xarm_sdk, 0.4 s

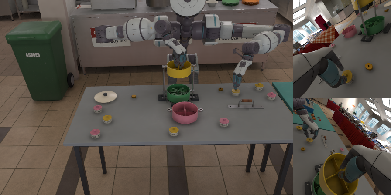R 655 -82 239, 3 1 -100, 75 66 2, 0, tips 22 43 153, 25 70 155, 9 55 79. L 616 297 69, 5 -2 -100, -87 50 -5, 11, tips 22 -36 153, 23 -80 155, 8 -54 93. Camera 2251 -185 1001, -85 -6 -53, -4 100 -4
right.set_servo_cartesian([654.8, -82.0, 239.2, 178.7, 0.7, 131.5])
right.set_gripper_position(0)
right.move_thumb(21.7, 43.0, 153.4)
right.move_index(24.9, 70.0, 154.9)
right.move_middle(8.8, 55.3, 78.9)
left.set_servo_cartesian([616.0, 297.3, 69.4, -177.1, 0.2, -119.8])
left.set_gripper_position(78)
left.move_thumb(21.7, -36.0, 152.8)
left.move_index(23.4, -80.5, 154.7)
left.move_middle(8.3, -54.3, 92.7)

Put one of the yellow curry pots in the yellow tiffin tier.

right.set_servo_cartesian([654.0, -82.4, 229.9, 178.6, 0.7, 131.5])
right.move_thumb(24.0, 53.1, 150.7)
right.move_index(26.4, 59.6, 151.5)
left.set_servo_cartesian([615.8, 296.9, 69.7, -177.1, 0.2, -119.8])
left.set_gripper_position(80)
left.move_thumb(21.8, -35.8, 152.8)
left.move_index(23.3, -80.4, 154.6)
left.move_middle(8.3, -54.2, 92.9)
